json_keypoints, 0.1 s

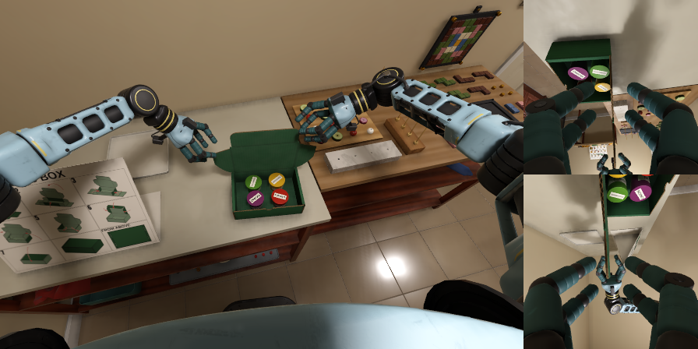R 558 -171 278, -1 85 -53, -100 1 2, 30, tips 18 -23 131, 19 23 131, -19 23 131, -19 -23 131. L 562 108 215, 3 -53 -85, 100 -4 6, 35, tips 18 26 131, 19 -25 131, -19 -25 131, -19 25 131. Base. Head -6 57. Camera 125 -8 738, 54 -5 -84, -10 -99 0
{"right": {"points": [558.6, -272.6, 341.1, 582.8, -170.9, 277.0, 532.6, -170.6, 278.1], "thumb": [18.5, -23.3, 130.8], "index": [18.6, 23.1, 131.0], "middle": [-18.6, 22.7, 130.7], "ring": [-18.6, -22.9, 131.1]}, "left": {"points": [558.3, 171.6, 316.9, 589.1, 106.8, 216.8, 534.4, 109.1, 213.6], "thumb": [18.2, 25.6, 131.5], "index": [18.6, -25.4, 131.1], "middle": [-18.6, -25.5, 130.9], "ring": [-18.6, 25.4, 131.1]}, "base": [0.0, 0.0, 0.000], "head": [-0.101, 0.999]}

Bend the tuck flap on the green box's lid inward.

{"right": {"points": [561.1, -266.8, 337.1, 580.3, -165.0, 273.0, 538.3, -164.7, 274.5], "thumb": [18.5, -19.3, 130.8], "index": [18.6, 18.1, 131.0], "middle": [-18.6, 18.7, 130.8], "ring": [-18.6, -18.0, 131.1]}, "left": {"points": [558.0, 171.7, 316.8, 588.8, 106.9, 216.7, 534.2, 109.1, 213.5], "thumb": [18.2, 25.8, 131.5], "index": [18.6, -25.4, 131.5], "middle": [-18.6, -25.7, 131.5], "ring": [-18.6, 25.4, 131.6]}}
